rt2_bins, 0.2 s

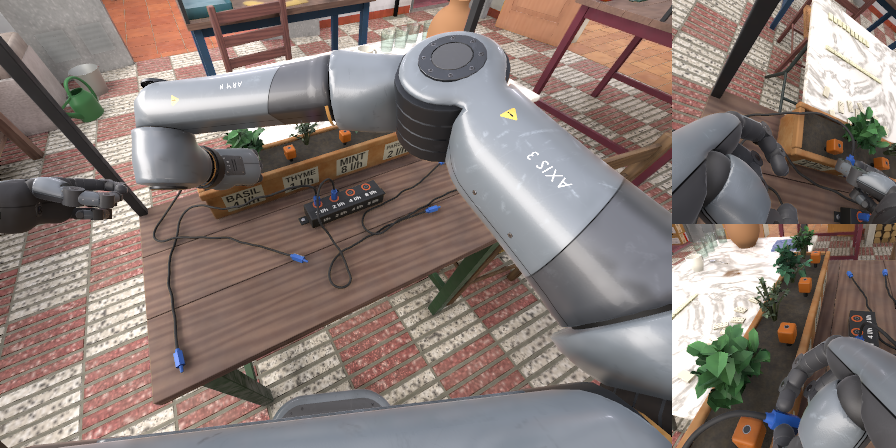R 579 160 931, 54 35 -76, 32 -93 -20, 3, tips 16 30 108, 25 54 108, 6 45 63, -14 43 57. L 451 295 1007, 17 -91 -37, -71 -37 60, 13, tips 17 -26 108, 26 -67 108, 6 -44 75, -13 -40 66. Base. Camera 124 -7 1332, 59 -6 -80, -10 -100 0

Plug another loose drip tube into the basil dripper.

0 126 127 135 143 106 128 255 128 128 128 128 128 128 128 128 128 128 128 128 128 128 128 128 128 128 219 128 128 128 128 128 128 128 128 128 128 128 128 128 128 128
